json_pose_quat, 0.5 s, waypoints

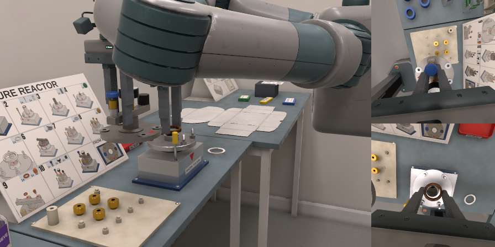R 488 156 136, 0 0 -100, -1 -100 0, 56. L 486 393 216, 0 0 -100, 100 0 0, 22. Base. Camera 42 1028 414, 40 -88 -27, -91 -41 -2
{"right": {"position": [0.488, 0.156, 0.136], "rotation": [0.000, 1.000, -0.004, -0.001], "gripper": 0.056}, "left": {"position": [0.486, 0.393, 0.216], "rotation": [0.000, -0.706, -0.708, -0.001], "gripper": 0.022}, "base": [0.000, 0.000, 0.000]}

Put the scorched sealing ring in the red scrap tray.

{"right": {"position": [0.574, 0.084, 0.170], "rotation": [0.001, 0.988, -0.156, -0.001], "gripper": 0.046}, "left": {"position": [0.485, 0.392, 0.221], "rotation": [0.001, -0.705, -0.709, 0.002], "gripper": 0.000}, "base": [0.000, 0.000, 0.001]}
